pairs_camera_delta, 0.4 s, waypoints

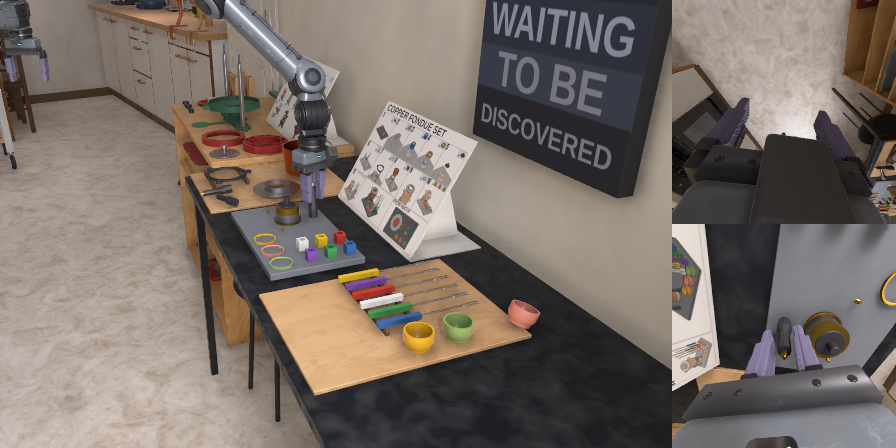R -58 -73 1516, 0 91 41, -71 28 -64, 28. L -994 -476 1947, 0 91 41, 100 -1 3, 94. Base. Camera 633, 1 -91 -41

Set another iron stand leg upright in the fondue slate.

R: position x=-1 y=-13 z=-8 rotation rx=-0.6 ry=+0.2 rz=-0.5 grip=-1
